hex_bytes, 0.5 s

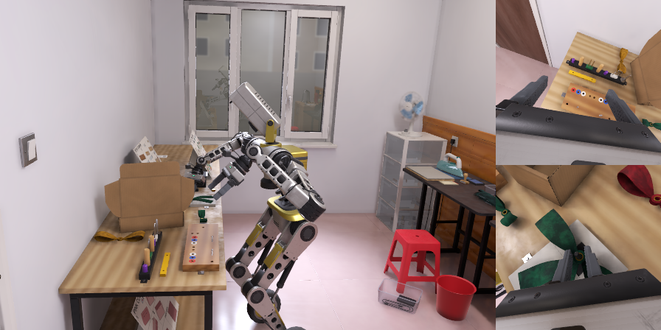R -311 753 2113, -28 76 -59, -91 0 42, 24. L -112 485 1405, -71 68 -18, -24 1 97, 110. Base. Camera 800, 1 26 97, 100 -3 0

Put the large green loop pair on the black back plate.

7E57FB82B800800800B1B800800800800800800000800800800
